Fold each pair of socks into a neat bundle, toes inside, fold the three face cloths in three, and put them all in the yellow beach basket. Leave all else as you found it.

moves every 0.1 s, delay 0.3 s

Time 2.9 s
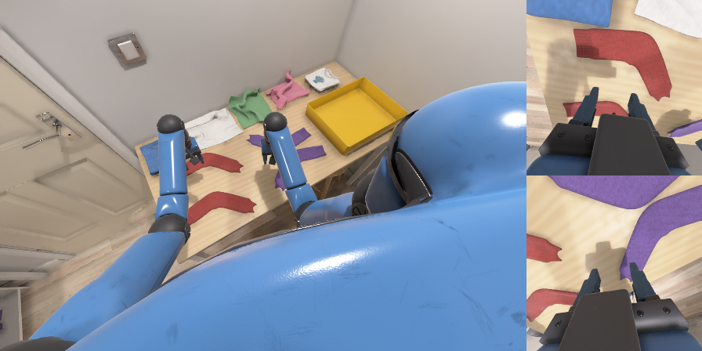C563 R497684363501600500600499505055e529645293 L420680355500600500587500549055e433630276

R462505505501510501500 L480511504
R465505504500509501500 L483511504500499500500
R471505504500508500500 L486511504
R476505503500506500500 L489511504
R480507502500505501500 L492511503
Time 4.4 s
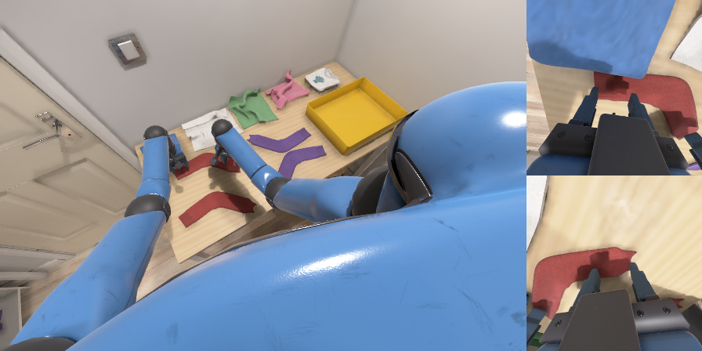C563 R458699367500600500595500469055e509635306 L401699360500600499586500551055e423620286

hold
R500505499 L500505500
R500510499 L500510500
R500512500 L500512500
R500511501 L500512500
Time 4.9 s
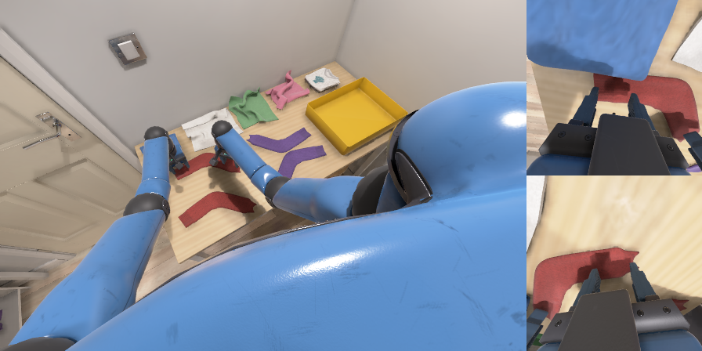C563 R458701367500600500595500469055e509635306 L401701360500600499586500551055e423619287

R500510500 L500509500
R500507499 L500506500
R500504500 L500505500
R500503500 L500503500
hold
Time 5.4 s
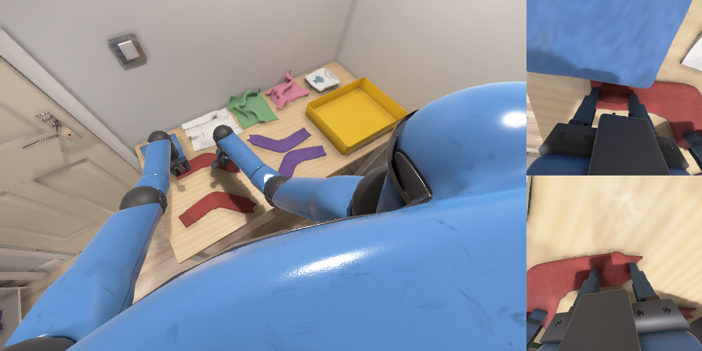C563 R458706367500600500595500469055e509635307 L401706360500600499586500551055e422615290

hold
R500502500500500500497 L500503500500500500497
L500502499500500500508
hold
hold
R501502500500500499497 L500502500500500500497
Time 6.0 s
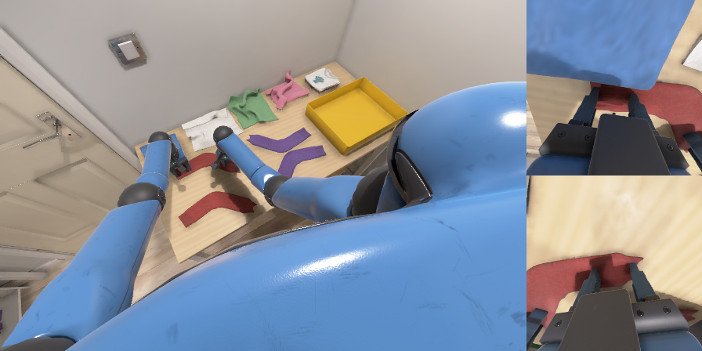C563 R458706368499600500595501469054e508635307 L401706361500600500586500551055e421614291

hold
R500502500499500500497
L500502499500500500508
R501502500500500500497 L500502499500500500497
hold
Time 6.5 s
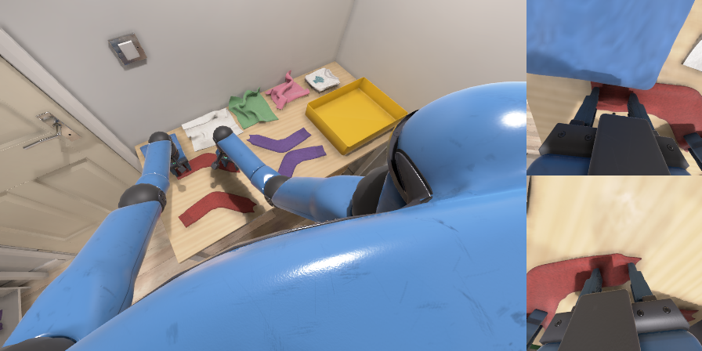C563 R458706368500600500595500469047e508635307 L401706361500600500586500551050e422615291

R501502499500500499497
hold
R500502500499500500497 L500502499500500499497
hold
R501502500500500500497 L500502499499500500497
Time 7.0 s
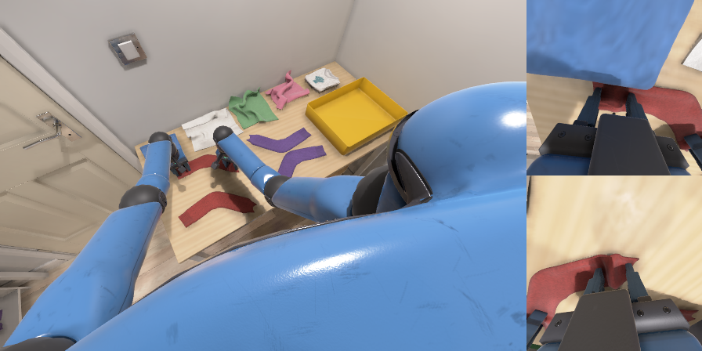C563 R458706368500600500595500469038e508635307 L401706361500600500586500551044e422615290

hold
R501502499500500499497 L501502500500500500497
hold
R500502500499500500497 L500502499500499500497
hold
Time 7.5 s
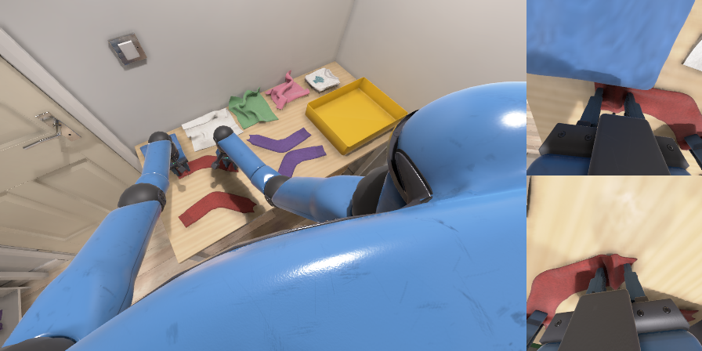C563 R458706368500600500595500469032e508635307 L401706361500600500586500551038e422615291

R501502500500500500497 L500502499500500500497
hold
R501502499500500499497 L500502499500500500497
hold
R501502500500500500497 L500502499499500500497
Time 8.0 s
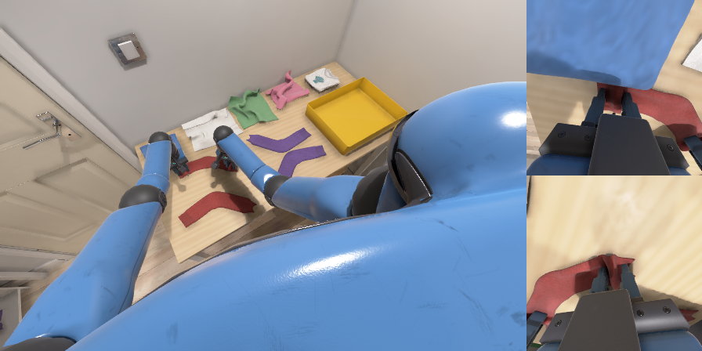C563 R458706368499600500595501469024e508635307 L401706361500600500586500552030e422615290

hold
R501502500499500499497 L500502499500500500497
hold
R501502499500500500497 L500502499500500500497
hold
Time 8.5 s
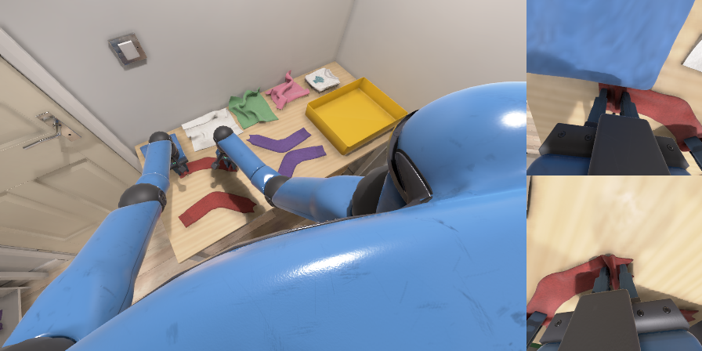C563 R458706368500600500595500469019e508635307 L401706361500600500586500552025e422615291

R501502500500500499497 L500502499499500500497
hold
R501502500499500500497 L499502499500500500497
hold
R501502499500500499497 L500502499500500500497
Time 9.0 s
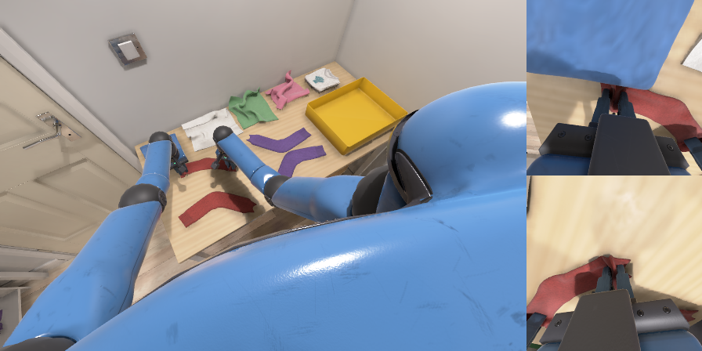C563 R457706368500600500595500469013e508635307 L401706361500600500586500552019e422614291

hold
R502502500500500499497 L499502499500500500497
hold
L499502499499500500497
hold
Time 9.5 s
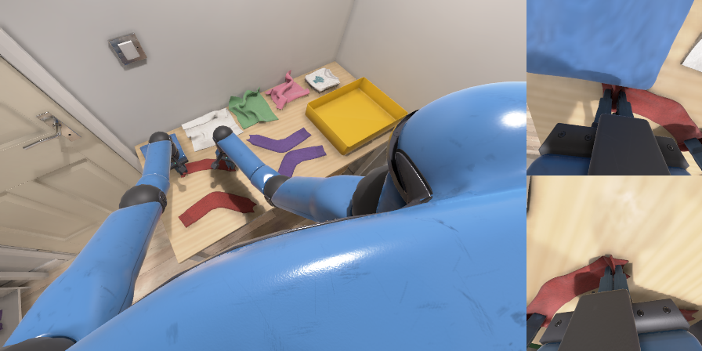C563 R458706368500600500595500469004e508635307 L401706361500600501586500552012e422615290

L499502499500500500497
R501502500500500500508
hold
L500502499
R500502500 L501502500
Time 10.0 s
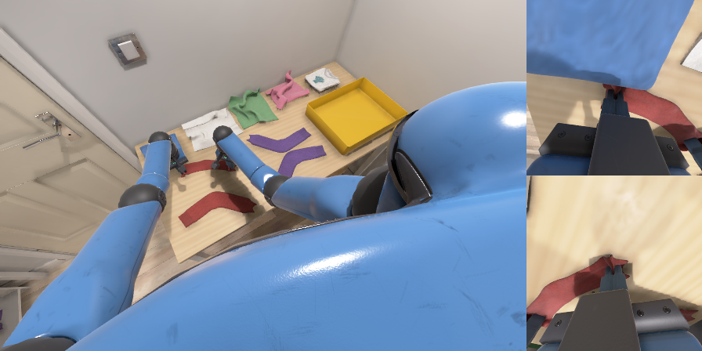C563 R457706368499600500595501469004e508635307 L401706361500600500586500552005e422615291

R498502501499501499508 L502502500499500500508
R497502501 L503502501
R496502502500500500500 L504502502500501500500
R495501502 L505502503
R494501502 L506502503500500500500
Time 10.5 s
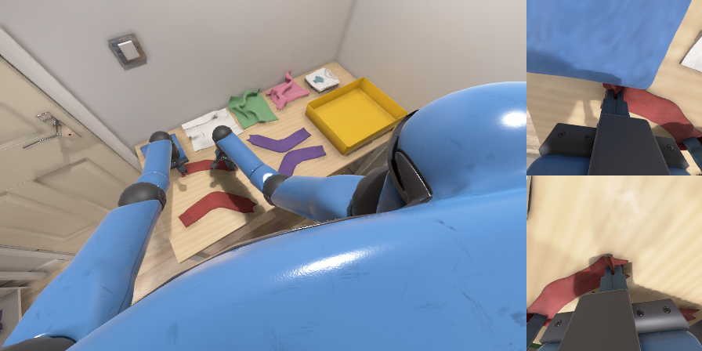C563 R456706368500600500595500469005e507634308 L402706361500600500586500552005e422613292

R494502502 L506502503
R495502502 L506502502
R495502502 L505502502
L504502501
R498502501
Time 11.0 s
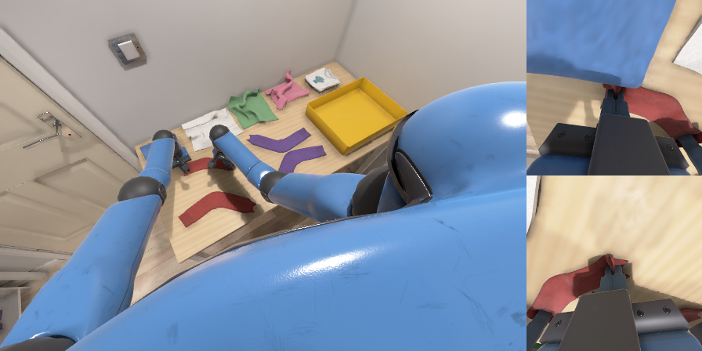C563 R454706369500600500595500469005e505632310 L405706363500600500586500551005e423611294

L501502500
L501502500
hold
hold
R500496499 L501496500
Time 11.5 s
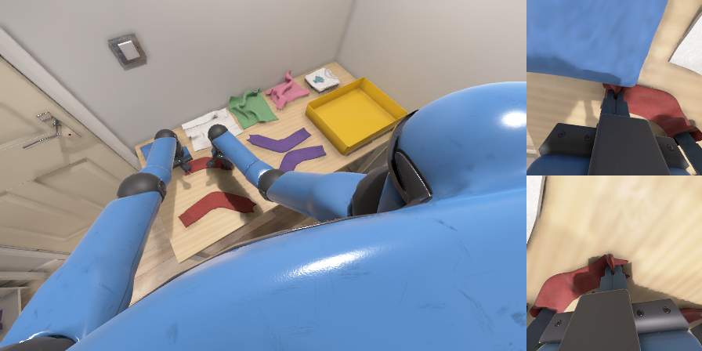C563 R453706369500600500595500469005e504631311 L405706363500600500586500551005e423609296

R500489499 L501490499
R501483498 L501484497
R502480496 L502479496
R502479495 L503478494
R502479495 L503479494
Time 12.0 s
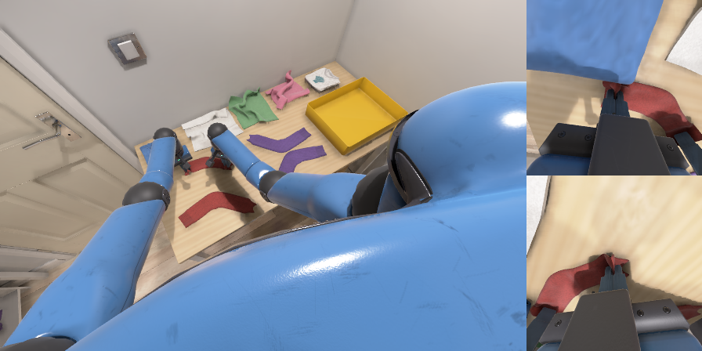C563 R453701368500600500595500469005e506632308 L406701362500600500586500551005e425617289

R503483495 L503483495
R503488494 L503487494
R503492491 L504492490
R504494487 L505495486
R506495481500499500500 L506496479500499500500
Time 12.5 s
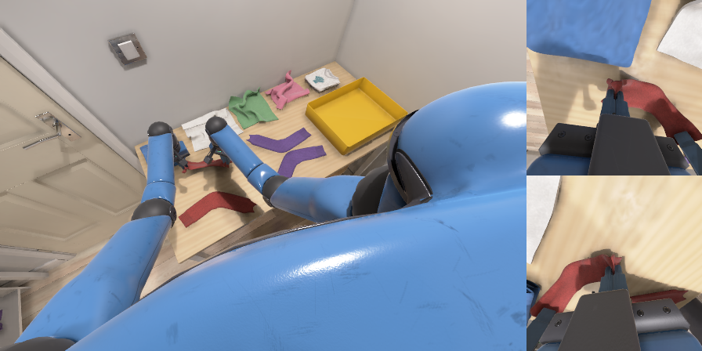C563 R455692365500600500595500469005e508635306 L408692359500600500586500551005e427624283

R507496477500498500500 L507496474500498500500
R508497472500498499500 L509496469500498500500
R509497469500498499500 L510497466499498500500
R509497467500498500500 L510498464499498500500
R509498467499498500500 L510498463500498500500
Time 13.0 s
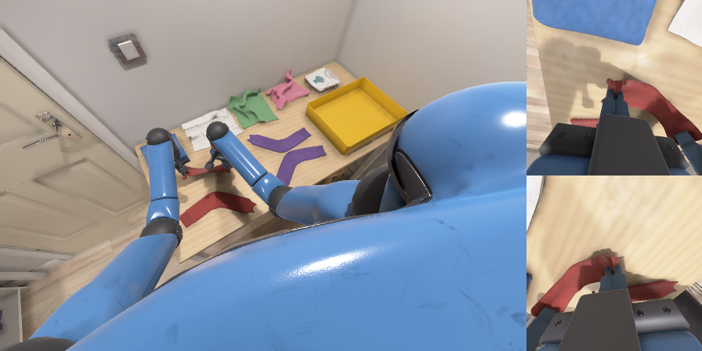C563 R458690355500600500596500471005e513640297 L411689348500600501585500553005e430634270

R509498467499497500500 L510498463500498500500
R509498469 L509498465499497500500
R508499471500498500500 L508499468
R507499475500498500500 L507500472500498499500
R505499481 L506500478
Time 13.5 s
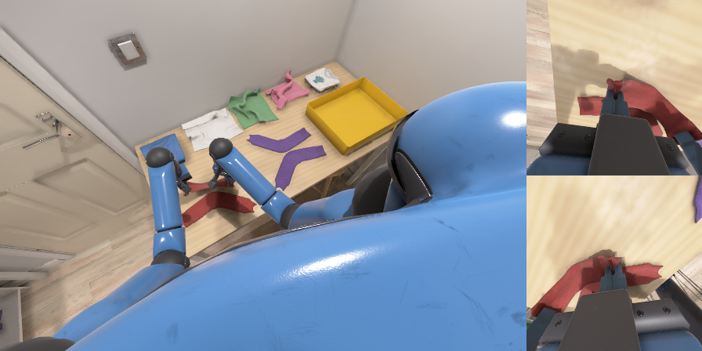C563 R463688337500600500597500475005e522645285 L416688328499600500582500557005e435643251

R504500486499499500500 L504500485499499500500
R502500493 L502500492
L501500498500500500500
hold
hold
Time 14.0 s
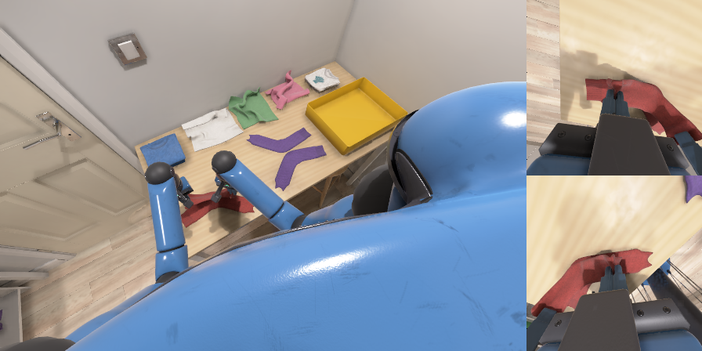C563 R465688327500600500597500477005e527647280 L419688317500600500581500559005e437646242

hold
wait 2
R499500501 L499500501
R496500505 L496500506
R492500511 L492500511
R489501515 L489500515
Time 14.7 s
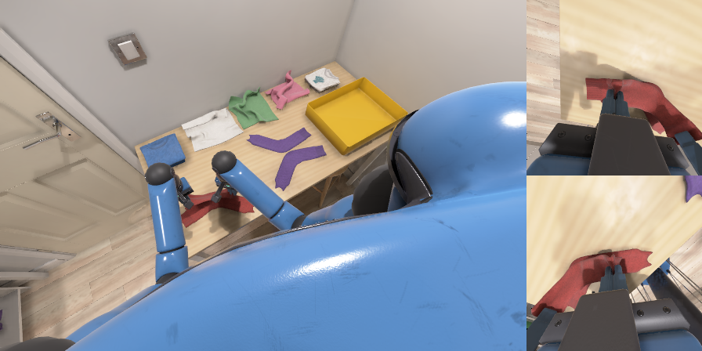C563 R465688327500600500597500477005e527647280 L419688317500600500581500559005e437646241

R488501516 L488501516
R489501514 L489501514
R493502510 L492502510
R498504504 L498505503
R501507499 L501508498
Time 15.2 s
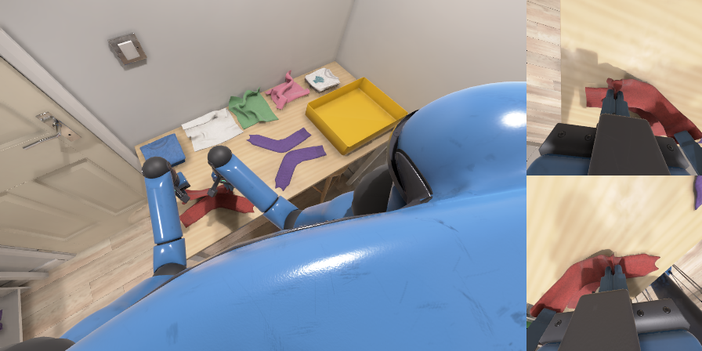C563 R460689335500600499597500477005e521645285 L414689325500600500581500559005e435644249

R503512495 L503512496
R503516494 L504515495
R504516493 L504516493
R504514493 L504514492
R505512492 L505511492
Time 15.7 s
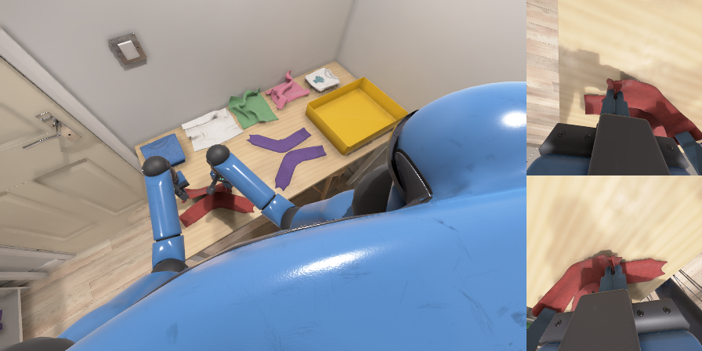C563 R460694335500600500597500477005e521645285 L414694324500600500581500559005e435644248

R506509491 L506509491
R506507490 L506507490
R506507489 L506507489
R507506489 L507507489
R507505489 L507505489
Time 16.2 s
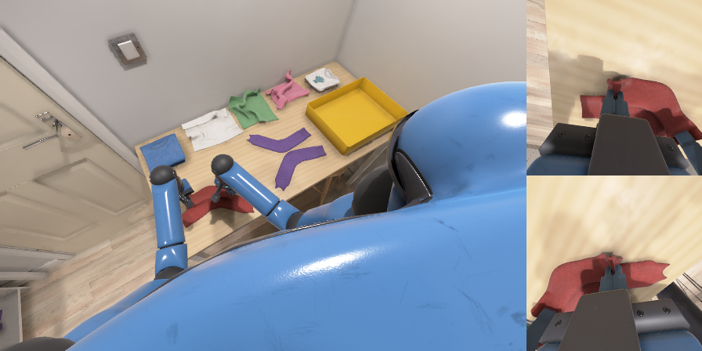C563 R463700330500600500597500477005e526647281 L417700320500600500581500559005e437646242

R507506488 L507505489
R507505488 L507505489
R507505488 L507505488
R507505489 L507504489
R506504491 L506504491
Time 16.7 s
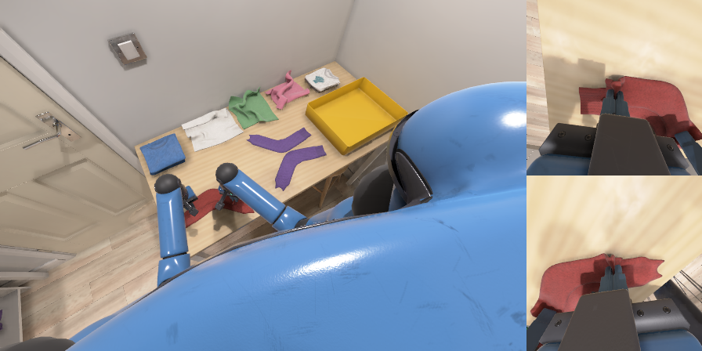C563 R467704323500600500597500477005e531648276 L421704313500600500581500559005e439647236

R504502494 L504503493
R502501496
hold
R500501500
hold
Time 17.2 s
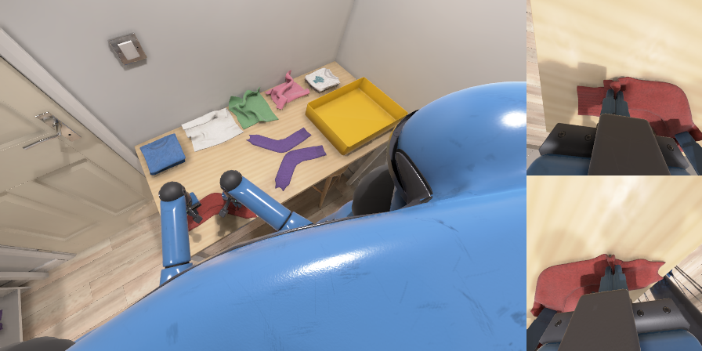C563 R469705320500600500597500477005e534648273 L423705309500600500581500559005e440648231

L500499500
R498498503 L498497503
R496494506 L496494506
R495490509 L495490509
R494488510 L494487510
R494486510 L494486510
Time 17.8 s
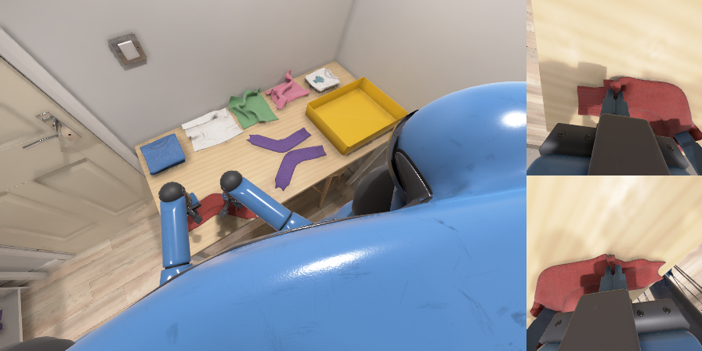C563 R468704321500600500597500477005e533648274 L422704311500600500581500559005e440648233

R495484509 L495485509
R496484507 L496485507
R497485505 L497485504
R499485502 L499485502
R500485500 L500484500
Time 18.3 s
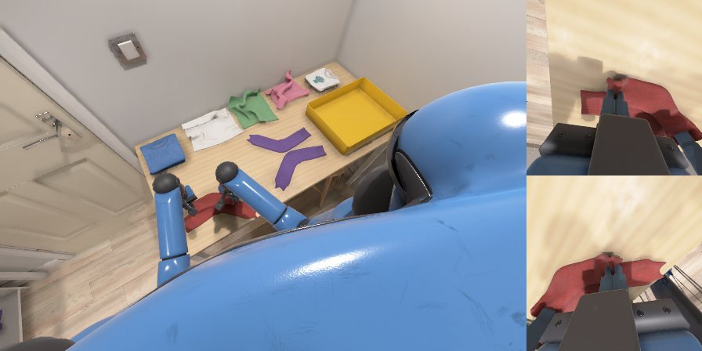C563 R466697325500600500597500477005e529647278 L420697315500600500581500559005e438647238

R500484498 L500484498
R501485497 L500485498
R501488498 L501488498
R501491498 L501491498
R500495499
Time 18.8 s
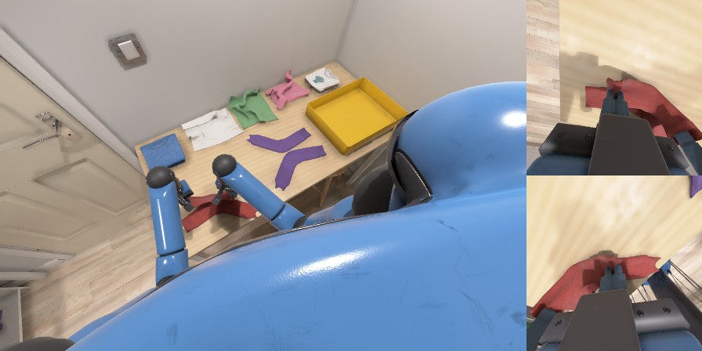C563 R465688325500600500597500477005e528647279 L419688315500600500581500559005e438646240

L500499500
hold
hold
hold
hold
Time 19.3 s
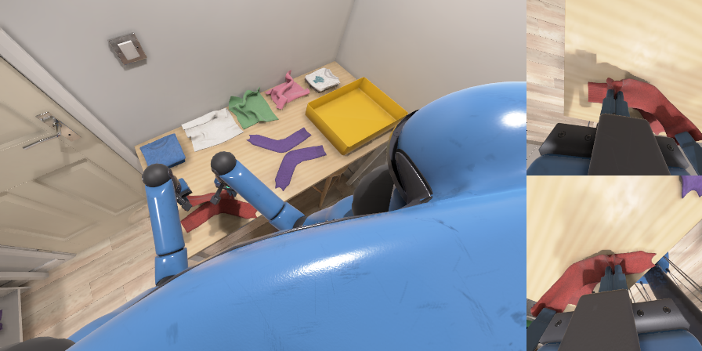C563 R466685325500600500597500477005e527647279 L419686315500600500581500559005e438646240

Re501496499 Le500495499
R500501500e502491498 Le500491498
Re503488498 L500501500e501488497
Re503486498 Le501486497
Re503484498 Le501484497
Re503482498 Le501482497
Re503481498 Le501481497
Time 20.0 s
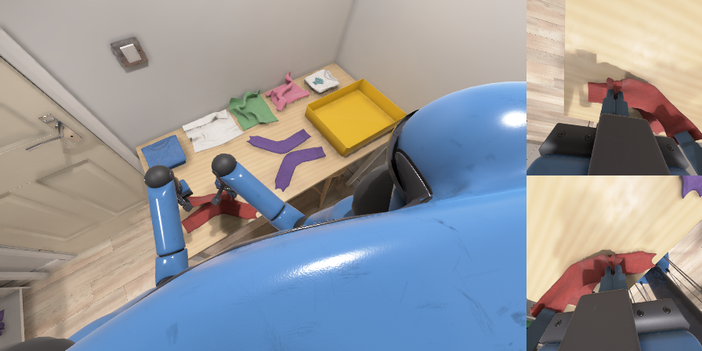C563 R466691325500600500597500477005e528647278 L419691315500600500581500559005e438647239

Re502481498 Le501481498
Re502481498 Le500481498
Re502481499 Le500481499
Re501482499 Le500482499
R500499500e501484499 L500499500e500484499
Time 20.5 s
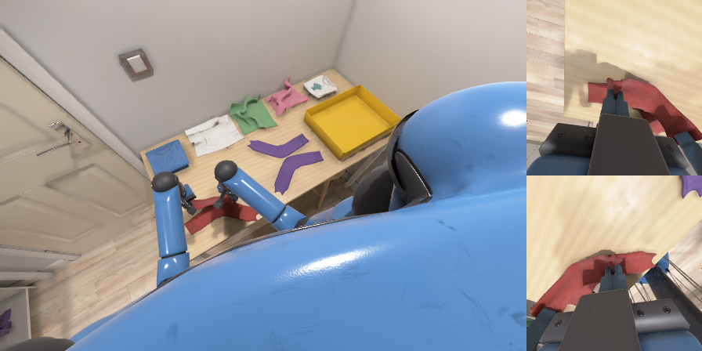C563 R466701325500600500597500477005e529647277 L419702315500600500581500559005e438647238

Re500486500 Le500486500
Re500489500 L500499500e500489500
R500499500 Le500493500
hold
hold
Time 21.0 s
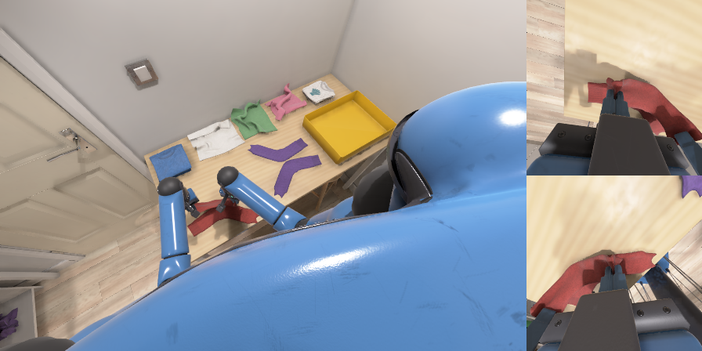C563 R466710325500600500597500477005e529647277 L419710315500600500581500559005e438647238

R500499499500500499500 L500499499499500501500
R501501499499500495500 L501501499497500504500
R501505498498500490500 L502504499494500508500
R501508497497500485500 L503508498492499512500
R501509496496500483500 L504510498490500514500
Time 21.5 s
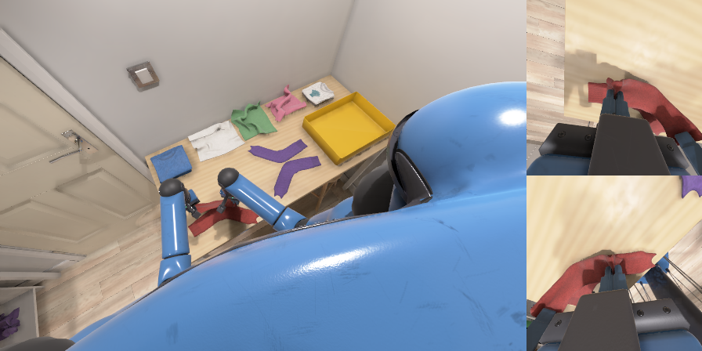C563 R466711325503600499597497477005e528647278 L419711315497600498581504558005e438647238

R500500500500500500500 L500500500500500500500
hold
hold
hold
hold
